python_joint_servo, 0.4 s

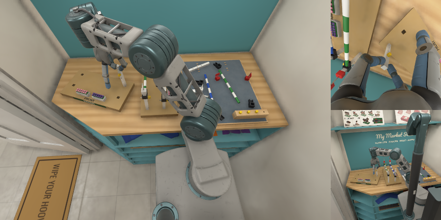R joints -10 -50 31 68 44 73 -52, 544 360 171, 21 -6 -98, 36 93 2, 11, tips 0 -14 157, 105 0 152, 0 16 157, -105 0 152. Torso joints 577. Base. Camera 7 160 673, 50 -3 -87, -5 -100 0
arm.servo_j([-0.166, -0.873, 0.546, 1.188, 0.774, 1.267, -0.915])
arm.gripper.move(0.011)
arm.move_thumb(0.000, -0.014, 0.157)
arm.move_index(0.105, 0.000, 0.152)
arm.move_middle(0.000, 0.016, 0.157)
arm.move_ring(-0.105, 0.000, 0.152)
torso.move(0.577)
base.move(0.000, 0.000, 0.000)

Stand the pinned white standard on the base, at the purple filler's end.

arm.servo_j([0.018, -0.981, 0.606, 1.102, 0.508, 1.309, -0.737])
arm.gripper.move(0.035)
arm.move_thumb(0.000, -0.028, 0.157)
arm.move_index(0.117, 0.000, 0.144)
arm.move_middle(0.000, 0.028, 0.157)
arm.move_ring(-0.115, 0.000, 0.146)
